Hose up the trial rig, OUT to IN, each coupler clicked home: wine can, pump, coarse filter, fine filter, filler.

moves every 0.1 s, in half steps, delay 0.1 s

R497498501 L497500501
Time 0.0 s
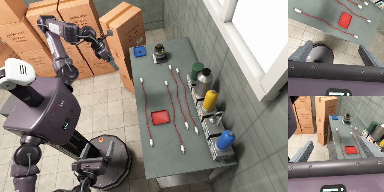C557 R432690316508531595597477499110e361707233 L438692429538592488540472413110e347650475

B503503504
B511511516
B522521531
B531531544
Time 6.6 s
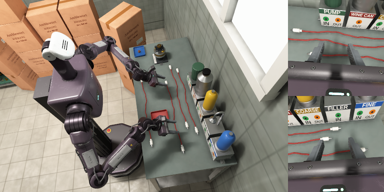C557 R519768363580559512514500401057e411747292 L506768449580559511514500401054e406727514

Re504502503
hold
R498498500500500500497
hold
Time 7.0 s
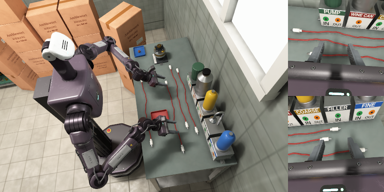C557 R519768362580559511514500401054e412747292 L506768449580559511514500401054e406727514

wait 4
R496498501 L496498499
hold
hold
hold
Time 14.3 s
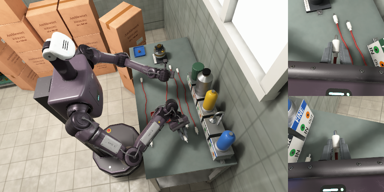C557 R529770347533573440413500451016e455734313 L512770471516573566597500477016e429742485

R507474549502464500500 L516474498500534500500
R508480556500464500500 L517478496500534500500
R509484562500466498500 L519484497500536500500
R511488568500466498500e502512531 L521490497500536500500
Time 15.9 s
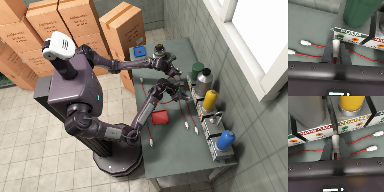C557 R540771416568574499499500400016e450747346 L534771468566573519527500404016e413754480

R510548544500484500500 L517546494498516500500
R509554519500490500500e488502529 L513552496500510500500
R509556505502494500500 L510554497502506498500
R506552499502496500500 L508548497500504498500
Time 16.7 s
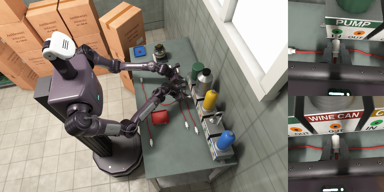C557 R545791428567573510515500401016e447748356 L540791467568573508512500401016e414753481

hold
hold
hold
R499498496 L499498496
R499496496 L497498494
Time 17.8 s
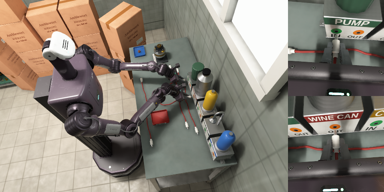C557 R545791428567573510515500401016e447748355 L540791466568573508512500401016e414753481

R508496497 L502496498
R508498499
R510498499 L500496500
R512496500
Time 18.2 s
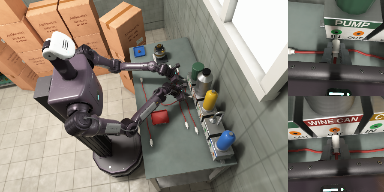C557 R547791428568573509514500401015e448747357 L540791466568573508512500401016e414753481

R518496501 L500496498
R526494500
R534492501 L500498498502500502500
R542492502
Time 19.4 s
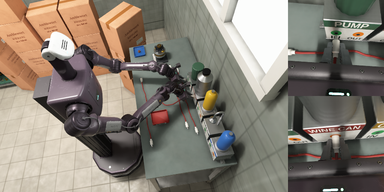C557 R551791429566575508514499401016e451743361 L541790466568573509512500401016e416753480

hold
L504500501
L506502503
L506502501
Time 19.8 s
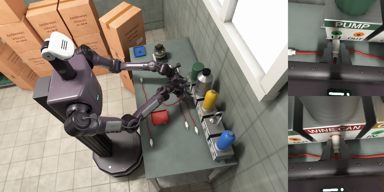C557 R551791429566575508514499401016e451743361 L541790467568573509512500401016e416753480

L508500499
L510498499
L514498502
R508504499 L520496503
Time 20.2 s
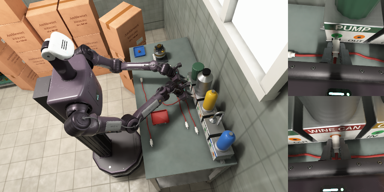C557 R551791429566575508514499401016e451743361 L543791467567573509512500401016e417752480

R510504499 L526494504
R514504502 L533494507
R516504502 L539492508499498496500
R516504502 L537492507
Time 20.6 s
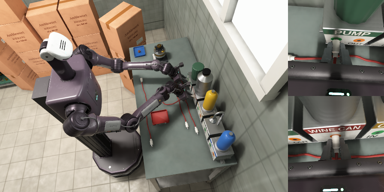C557 R551791429566575508514499401016e451742362 L545791467566575508512501401016e421750479

L531492506
hold
L529492506
R512504502 L518494504
R508504501 L508496503
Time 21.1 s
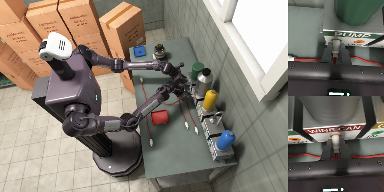C557 R551791429565575508514499401016e451741362 L546791467565575508512501401016e423750478

R504504499 L500496500
R500504498 L494498499
R500504498
hold
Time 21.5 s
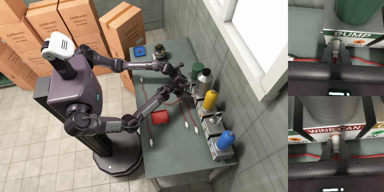C557 R551791429566575508514499401016e451743360 L546791467567573508513500401016e420751480

hold
R500504498500500500522 L494498499500500500522
hold
hold
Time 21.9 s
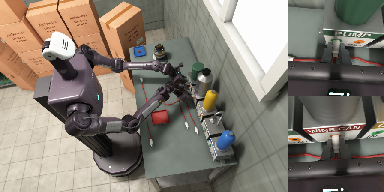C557 R551791429566575508514499401016e451743360 L546791467568573508512500401016e420751480

hold
hold
hold
L498496498
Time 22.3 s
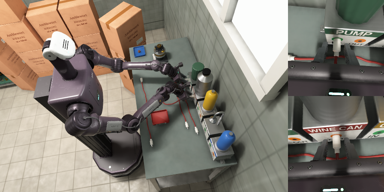C557 R551792429566575508514499401038e451743360 L545791468568573508513500401038e419751480

hold
R491490495 L491488495
R478474495 L477470495e486508498
R467460487500502500500 L464458501500496498500
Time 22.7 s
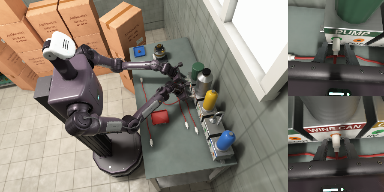C557 R550790429566575509514499401038e450743360 L544789467568573508512500401038e419751480

R461452476500504500500 L455456506500492498500
R467458465500512500500 L460464513502482500500
R482476459500524500500 L473480516502470500500
R492492454500532500500 L485492518500464500500
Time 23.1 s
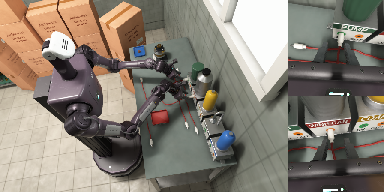C557 R543781423566575504507499400038e449747352 L535781470567573516523500403038e412753482

R497498449500534500500 L487496522502464500500
R495498447500534498500 L485494522502464498500
R494496445500534498500 L483496524502464498500
R495496447500534500500 L483496524502464498500
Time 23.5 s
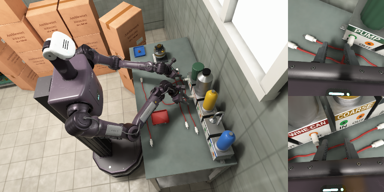C557 R542781412565574487481499402038e451745349 L533780475560572534549500413038e414750486

R497500447500534500500 L483498524502464498500
R497500449498532498500 L485500524500462500503
R497502451498532500500 L486502524500462500500
R499502451500534500500 L489502521502464500500
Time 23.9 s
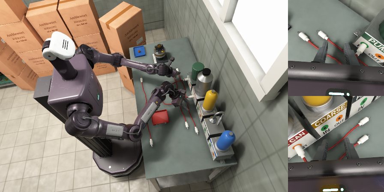C557 R542781401561574470457499410038e455742346 L529780481548572550572500431038e419746489

R501504452500534498500 L489504521502464498500
R504506446500532498500e508488517 L490506525502464498500
R509512439500532500500e506490517 L492512529502464500500
R513518435500532500500e506492517 L498516530500464500500
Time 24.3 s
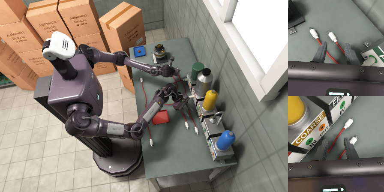C557 R543783390552574456435500424038e457740348 L527782487533570563588501453041e426742488

R519520436500532500500 L504520531500464498500
R521522440500532500500 L506522529502464498500
R520522446498530498500 L506524527502466500500
R516518458498524498500 L505520523500472500500
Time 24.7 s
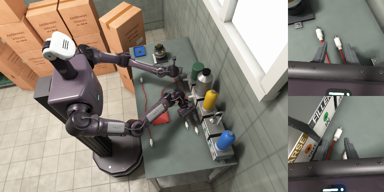C557 R548788377539574445418500442038e458737351 L529787494514570570598500480041e434739482

R510512469500518500500 L502512516500480498500
R503506480500512500500 L499506510502488498500
R497500490
L498496500500498500500
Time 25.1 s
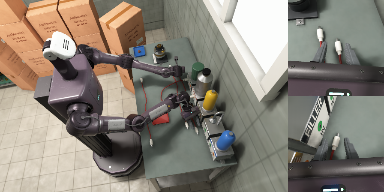C557 R550791371532573440412500453038e459734357 L530791497505569572600500493041e439737475

hold
L496498497
hold
hold
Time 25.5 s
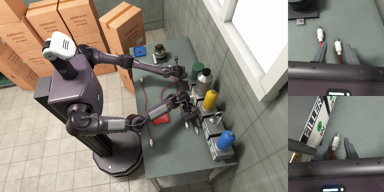C557 R550791371532573440412500453038e459734357 L530790497504569572600500494041e440736474

R492496497
hold
hold
hold
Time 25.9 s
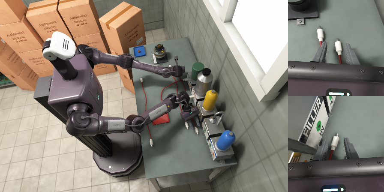C557 R550791371532573440412500452038e459735357 L530790497504569572600500494041e440736474

R501510496 L500512502
R503522494 L501526506
R503530492 L503532508
R505532491 L503532508
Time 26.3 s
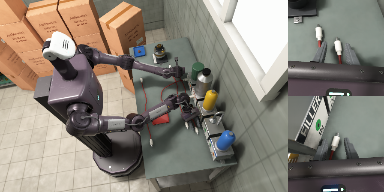C557 R551795370532573440412500453038e459734359 L530795498504569572600500494041e441736472

R503528492 L503530506
R499522494 L501522506
R497510495 L498510502
hold
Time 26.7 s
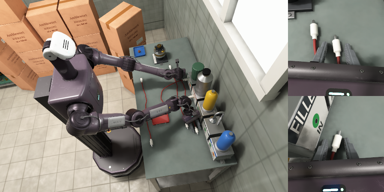C557 R552801369532573440412500453038e459731364 L532801500504569572600500494041e443735467

hold
R495500495502500500462 L494502499500500500460
hold
R495500495500500500500
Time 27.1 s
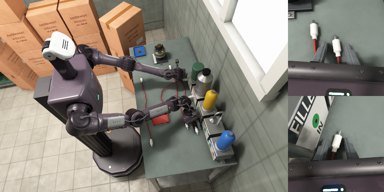C557 R552801369533573440412500452038e459731364 L532801500504569572600500494041e443735467

hold
hold
L496502499
hold
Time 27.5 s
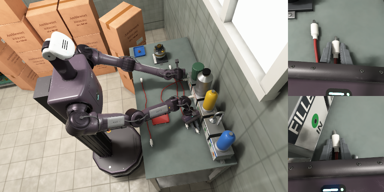C557 R552801369532573440412500453017e459731364 L532801500504569572600500494017e443735467

hold
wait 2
R483486494500498500500 L482488499
R463470491500496500500e483546445 L462472497500504500500e459530549
R441454488500496498500e486542427 L440450494500504500500e446528567
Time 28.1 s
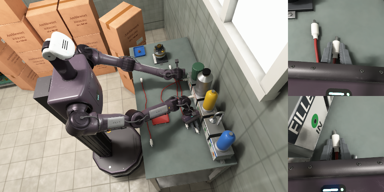C557 R551800369533573440412500452016e458734361 L531800500504569572600500494016e442737469

R425438487498494498500e498522413 L427436488500506500500
R423430489498490500500e514496401 L426428483500512500500
R430428494500484502500 L432424480502520500500
R436426499500480502500 L439422475502524502500
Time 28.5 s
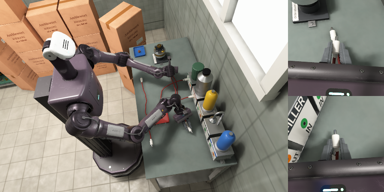C557 R537788368537573443415501447016e458739340 L517788497510570571599499487016e428740488

R437424503500478502500 L445422472500526502500
R445428506500474502500e501474434 L454428469500530500500
R456436512500470502500e487494446 L464434467500532500500
R466446515500470500500e487498464 L475444464502534500500
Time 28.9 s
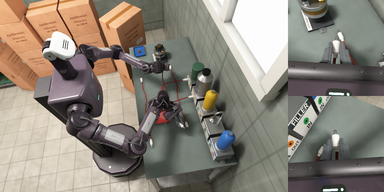C557 R524773369546573450426501432016e461731321 L506772492524569568594499467016e417736502

R477454519500470500500 L487454464502534500500
R488464525500470500500 L497466463500534500500
R496474528498470500500 L508474461500534500500
R506484531500468500500 L518484458500536500500
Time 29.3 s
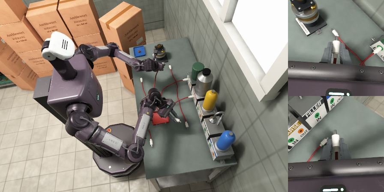C557 R519762373556573462444500417016e459730314 L502762484541569559582500443016e411736506

R514494532500468500500 L526492457500536500500
R525500538500470498500 L539498455500534500500
R539502542500470498500 L551502455500534498500
R550508545500468500500 L563510456500536498500
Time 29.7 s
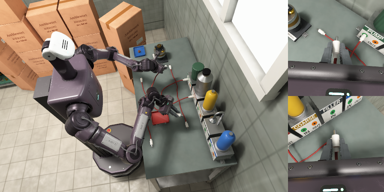C557 R523761381564573476465500406016e455736316 L509760474555569546564500423016e409742500

R554514546500468500500 L569516453500536498500
R556526548500470498500e452560570 L572524449500534500500e516548411
R554536548500472498500e459544565 L572534448500534500500e518538414
R550546547502472498500e468530556 L568546447500532498500e517522434
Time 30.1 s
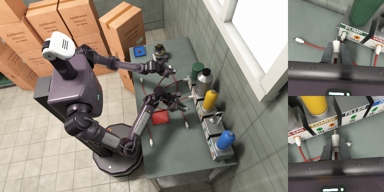C557 R535764392567573492489499401016e446749330 L524764464566569530541500409016e411753484

R542552544502472500500e480516544 L561554452500530498500e519510452
R529556534502480500500e492506527 L545556464498524500500
R521554523502488498500 L530554476498514500500
R512552512500492498500 L520556487500508498500
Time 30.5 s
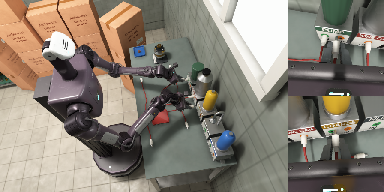C557 R545776401568574505507500400016e442753338 L538775455571569515520500402016e414756473

R507552505500494500500 L513556494500506498500
R506546501 L508548499500504500500
R504536499502498500500 L506538499
R500520500 L502520498500502500500
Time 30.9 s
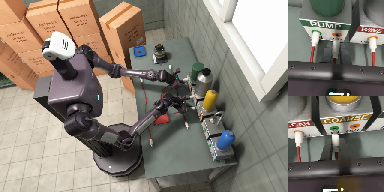C557 R548788403568573508512500401016e441754340 L542788453572569511516500401016e415756472

L498506500
hold
hold
hold
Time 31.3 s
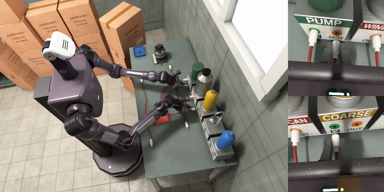C557 R548790403567573509513501401016e441754340 L543791453572569511515500401016e415756472

hold
hold
R500500500
hold
hold
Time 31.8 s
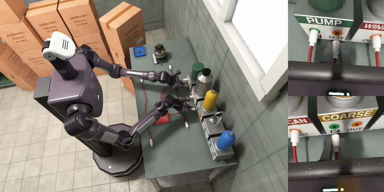C557 R548791403567573509512500401016e441754340 L543791453572569511515500401016e415756472

hold
R500496500498498500500 L502496498
L504496499
R500498498 L508498499
R500498498 L510498501
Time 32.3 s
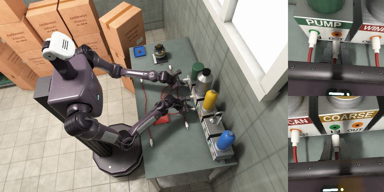C557 R549791403567573509513499401016e441753341 L544790453572569511515500401016e416756471

R502498500 L510496501
L512498502
L518496501
L526492502
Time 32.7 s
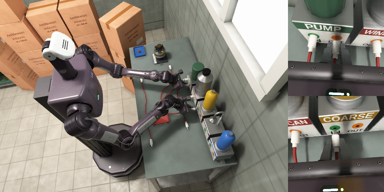C557 R549791403567573509513500401016e442753341 L546791453571569511515500401016e419755471

R500500498500498500500 L534492505
L540490506
R504504501500500500500 L540490506499498494500
R506504501
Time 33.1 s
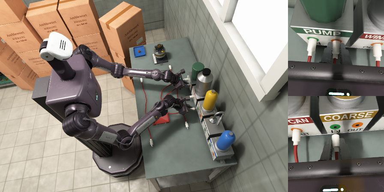C557 R548790403568573509514499401016e442753341 L548791454569571511515501401016e423753469

hold
L530490504
R508502499 L518492503e505494511
R514502500 L508494501
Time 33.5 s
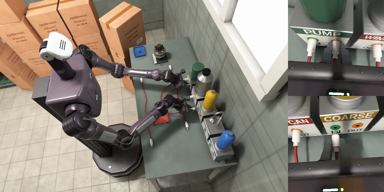C557 R549790403568573509514499401016e442753341 L548791454569571511515501401016e423753469

R514500502 L504494501
R510498501 L502496498
R516494500
R528494502 L506496499
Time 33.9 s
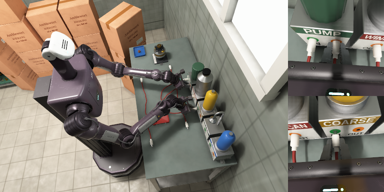C557 R552791404567574509514499401016e444752342 L548791454571570511515500401016e422753471

R536492503e520484527 L508496499
R540492504 L512496500
R540492504 L512496500
hold
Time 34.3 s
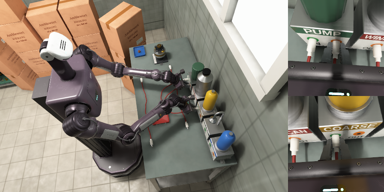C557 R554791404565575508514499401016e446750346 L548791454571570511515500401016e423753470

hold
R530490502
R520492501 L506496499
R508494501 L502496500
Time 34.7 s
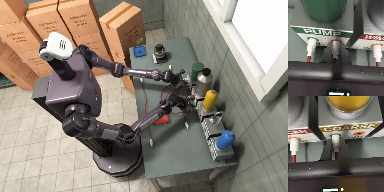C557 R554791404565575508514499401016e446750347 L548791454571570511515500401016e423752470

R500496500 L498496500
R494496499 L494496499
R494496499 L494496499
hold
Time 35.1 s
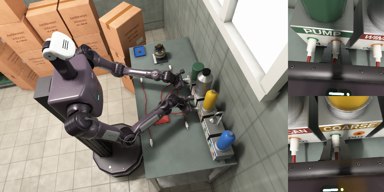C557 R554791404567574509514499401016e445751344 L548791454571569511515500401016e421753471

hold
hold
hold
L490494499
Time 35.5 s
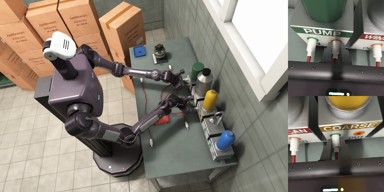C557 R554791404567574509514499401016e444752344 L548791454571569511515500401016e421753472

L488494498
L486494498
hold
hold
R494496497500500498522 L486494498500500500522
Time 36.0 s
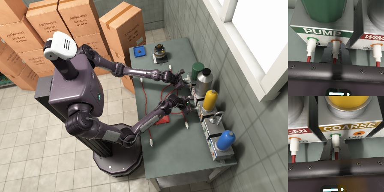C557 R554791404567574509514499401016e444752343 L548791454572569511515500401016e420754472

hold
hold
hold
hold
hold
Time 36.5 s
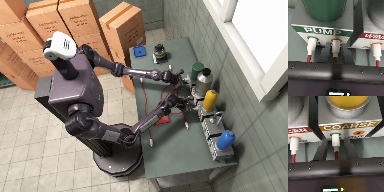C557 R554791404568573509514499401038e444752343 L547790453572569510515499401032e419754472

R496494499 L498496500
R484480496 L484478498
R469464492500502500500e495504477 L466460499500498500500
R460454484500506500500e496502469 L454452510500490498500
